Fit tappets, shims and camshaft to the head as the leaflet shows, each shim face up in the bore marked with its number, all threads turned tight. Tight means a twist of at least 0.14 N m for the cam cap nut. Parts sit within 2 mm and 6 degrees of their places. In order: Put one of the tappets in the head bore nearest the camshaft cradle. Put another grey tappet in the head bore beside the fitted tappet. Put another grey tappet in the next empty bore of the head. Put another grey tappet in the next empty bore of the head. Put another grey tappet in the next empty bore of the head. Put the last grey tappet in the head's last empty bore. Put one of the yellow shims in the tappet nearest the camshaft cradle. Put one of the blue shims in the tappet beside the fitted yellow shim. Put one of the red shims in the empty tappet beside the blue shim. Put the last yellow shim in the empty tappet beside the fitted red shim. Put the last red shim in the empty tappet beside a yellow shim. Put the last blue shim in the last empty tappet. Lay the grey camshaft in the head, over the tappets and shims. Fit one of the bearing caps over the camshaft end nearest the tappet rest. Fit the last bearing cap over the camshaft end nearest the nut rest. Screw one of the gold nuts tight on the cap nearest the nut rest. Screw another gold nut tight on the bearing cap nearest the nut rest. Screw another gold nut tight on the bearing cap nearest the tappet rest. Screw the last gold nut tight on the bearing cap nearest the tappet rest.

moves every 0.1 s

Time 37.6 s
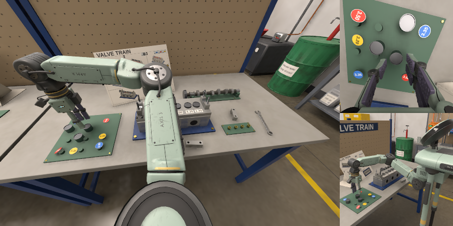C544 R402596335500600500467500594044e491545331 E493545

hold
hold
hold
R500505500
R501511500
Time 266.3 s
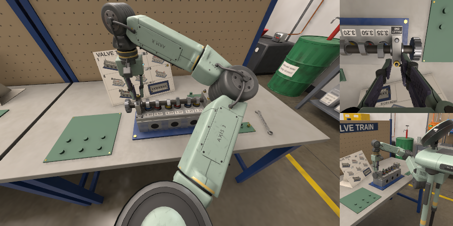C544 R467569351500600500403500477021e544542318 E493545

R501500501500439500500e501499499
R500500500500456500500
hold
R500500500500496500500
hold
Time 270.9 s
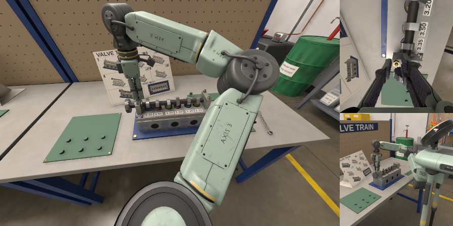C544 R468569352500600500521500402022e545531311 E493545

R499500500500481500500
R499500501500457500500
R499501501499442500500
R499500501499438500500e497527518
R499500500500438500500e497518512
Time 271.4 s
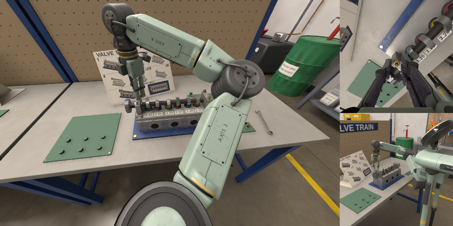C544 R467569352500600500580500439022e544539317 E493545

R499500500500439500500e498509506
R499500500500438500500e499500501
R499500500500438500500e499502502
R499501500500438500500e500498499
R499501499500438500500e500500500
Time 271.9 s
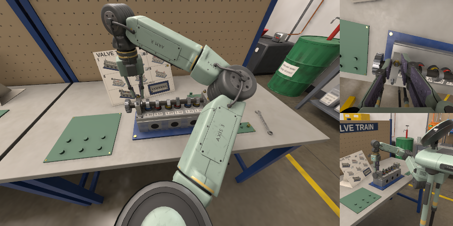C544 R467570352500600500590500543022e543542318 E493545

R500500499500439500500e500500500
R499500499500438500500e500500500
R500500499500438500500e500502501
R500499499500438500500e501499499
R500500499500439500500e501501500
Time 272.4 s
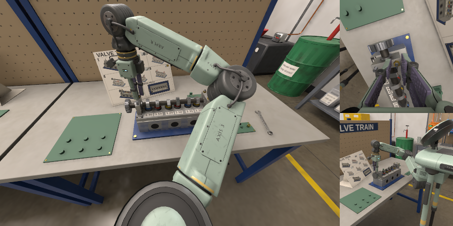C544 R467570352500600500505500600022e544542318 E493545

R500500499500438500500e501499499
R501500499500438500500e501500499
R501500499500438500500e501502500
R501500499500437500500e501500499
R501500500500437500500e501498499
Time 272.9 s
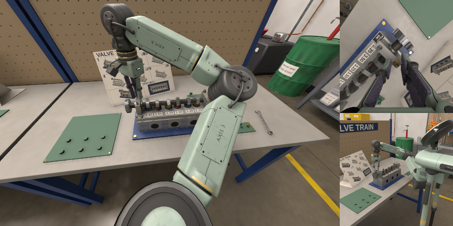C544 R467570351500600500413500550022e544542318 E493545

R502500500500438500500e501498499
R501500500500439500500e500498499
R501500501500438500500e500503501
R501500501500439500500e498507504
R501500501500457500500e499505503
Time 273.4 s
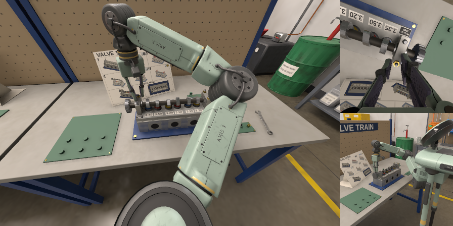C544 R468570351500600500415500447022e544543318 E493545

R500500500500481500500
hold
hold
R500500500500501499479
R500500500500504499500
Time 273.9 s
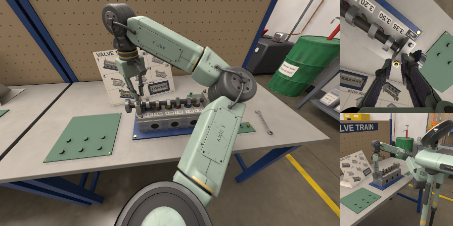C544 R468570351500600500426500433021e544543318 E493545

R500500500500522500500
R500500500500543500500
R499500500500555500500
R499500500500556500500e501476485
R499500500501556500500e501483489
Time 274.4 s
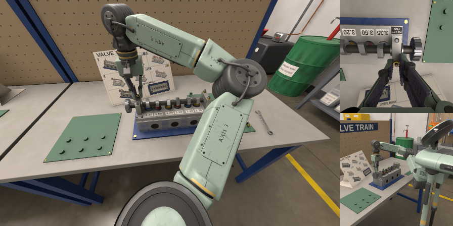C544 R467570351500600500401500486013e545536314 E493545

R499500500501557500500e500490493
R499500500500556500500e499499500
R499500500500557500500e499499500
R499500501500557500500e500500501
R500500501500556500500e500501501
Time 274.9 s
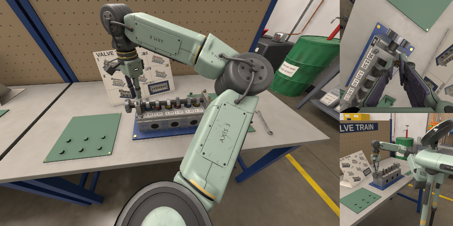C544 R467570351500600500442500581012e544533313 E493545

R500500501500557500500e499499500
R500500501500557500500e499502501
R500500501500557500500e500500500
R500500501500557500500e500501501
R500500500500556500500e500501501
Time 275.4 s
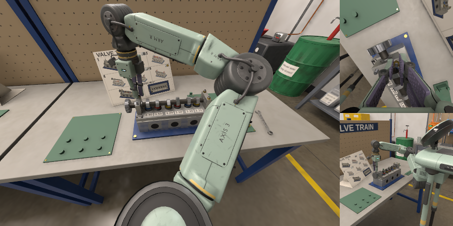C544 R467570352500600500537500593012e544533313 E493545

R500500500500557500500e500499499
R501500500500556500500e500501501
R501500500500557500500e500499500
R501500500500557500500e501501500
R501500500500555499500e500500500
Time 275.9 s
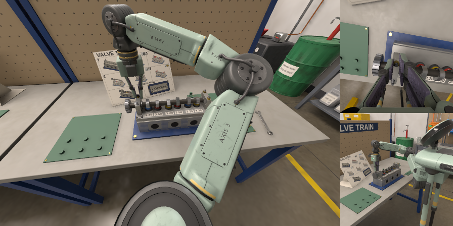C544 R467570352500600500598500519012e544534313 E493545

R500500500500544499500e499504503
R500500500500534500500
R500500500500528500500
R500500500500526500500e500497498
R500500500500526500500e500504503
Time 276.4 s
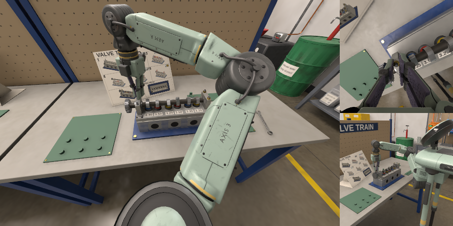C544 R467570353500600500591500458012e545533312 E493545

R500500500500524500500
R500500500500517500500
hold
hold
hold
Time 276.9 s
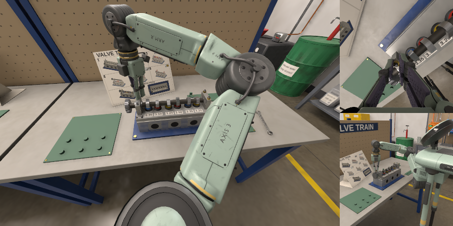C544 R467570352500600500579500439012e545533312 E493545

R499500500500501500510
R499500500500501500508
hold
hold
R501500500
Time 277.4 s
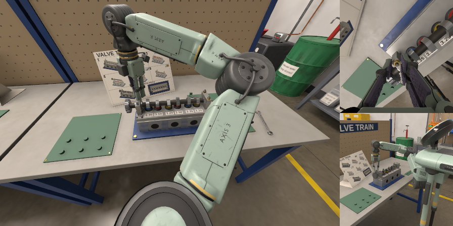C544 R467570352500600500579500438020e545533312 E493545

hold
hold
hold
R500493500
R501487500500499500500
R509482499500496500500
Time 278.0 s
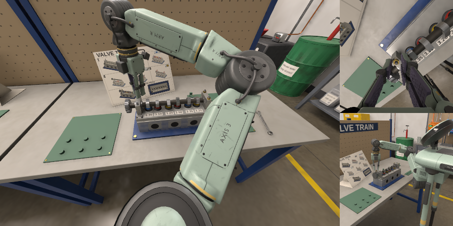C544 R468568352500600500579500438020e544532312 E493545

R520483498500493500500
R536489496500488500500e523509489
R547496495500483500500e532517486
R555499495500480500500e536521482
R558499495500479499500e535519478
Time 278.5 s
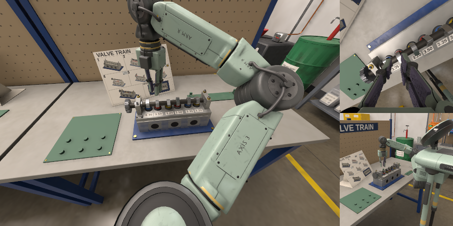C544 R489562350500600501592501462020e557537305 E493545

R557499494500479499500e532509471
R558500494499479499500e530501463
R559499494499479499500e528498459
R558499494499479500500e523496459
R557499494500479500500e520496460
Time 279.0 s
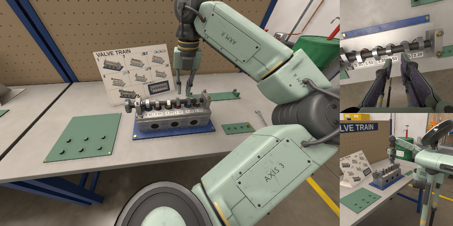C544 R519562347499600500600501498020e572539287 E493545

R558499494500479499500e517500464
R559499494500478499500e515501466
R557500495500478499500e512500468
R557503495500479499500e510500470
R557507494500478499500e509503472
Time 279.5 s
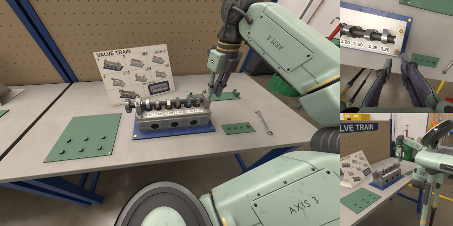C544 R548563344500600500594500535021e579539270 E493545

R555515494500478500500e508503473
R552521495500478500500e508507476
R549528495500479499500e507508478
R546533496500479499500e508514482
R546535495500479499500e510520485
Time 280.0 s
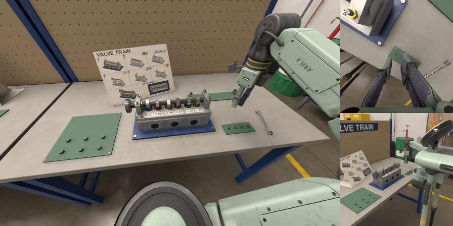C544 R574576342500600500574500567020e583543258 E493545

R544536496500479500500e507514485
R544536496500479499500e506513487
R544535495500479499500e506517489
R541533496500480500500
R537532496500482500500e504514494
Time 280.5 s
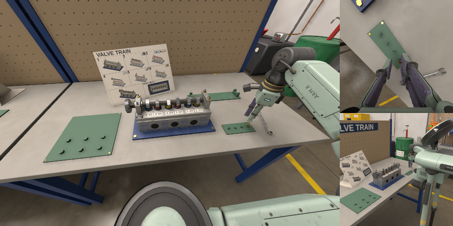C544 R596594340499600499545501589020e587553253 E493545

R524526498501488499500e501502493
R510517499
R502508500
hold
R500501500500500500500
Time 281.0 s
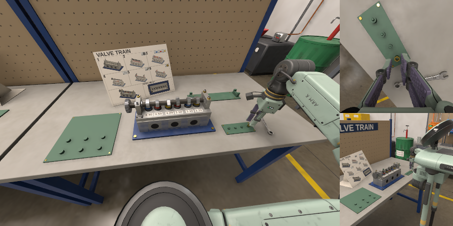C544 R601600339500600500539500592020e588554251 E493545

hold
hold
R499505501
R499509501
R499512500
R500511500
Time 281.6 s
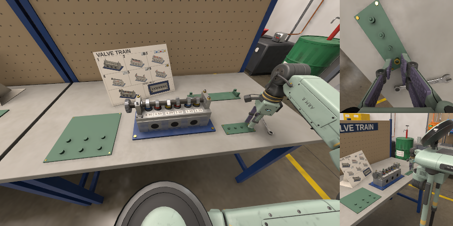C544 R600604339500600500539500592020e588556251 E493545

R500507500
hold
hold
R500500500500500500488
hold
hold
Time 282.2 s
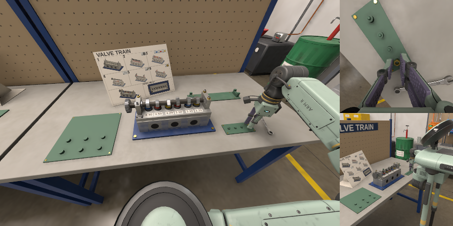C544 R600605339500600500539500592014e588556251 E493545

hold
hold
hold
hold
R500500500500500500505
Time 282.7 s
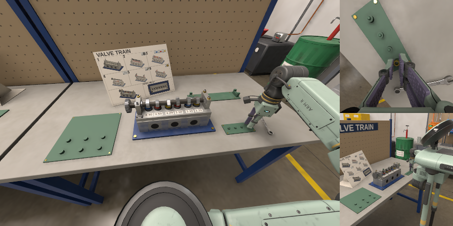C544 R600605339500600500539500592012e588556251 E493545

hold
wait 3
R500494500
R498486500500499500500
R492477500500494500500
R484472500500488500500
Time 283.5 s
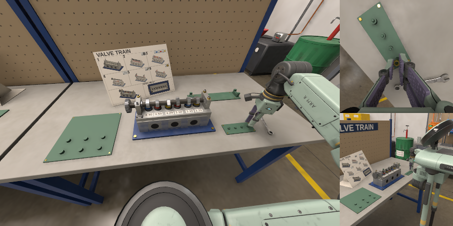C544 R599600339500600500536500593012e588554251 E493545

R471468500500480500500
R461465500500472500500
R455464500499468500500
R454464501499467501500
R455465501499468501500
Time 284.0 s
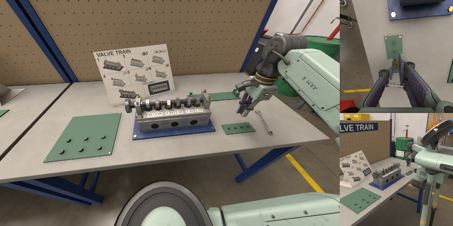C544 R581583339501600500490500600012e585547253 E493545

R455465500500467501500
R454466500500468500500
R453467501499467500500
R450471501499467500500
R447477500499466501500
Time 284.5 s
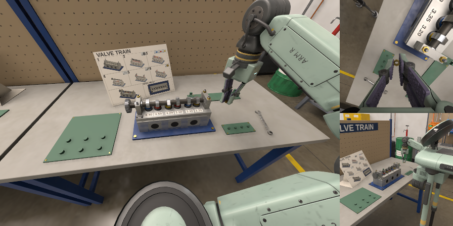C544 R559567340501600500442500582012e582541261 E493545

R445485500500467501500e493494523
R444491501500467501500e492496526
R443496501499467500500e491498529
R443498500499468500500e489500533
R443499500500468501500e487500534
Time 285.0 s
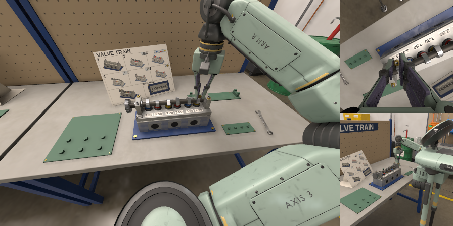C544 R528561339501600500405501531012e577539275 E493545

R442499500500467501500e485500536
R443499501500468501500e481499538
R443499501500468501500e477499540
R443499500500468501500e474499540
R442499500500468500500e470498540
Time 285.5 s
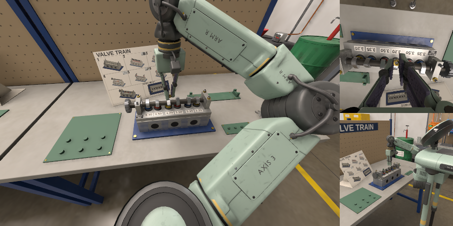C544 R499560340500600500404500473012e567538295 E493545

R443499500500469500500e467498539
R444500501500469501500e464499537
R448500500500470501500
R455502500500474501500
R470506500500483501500
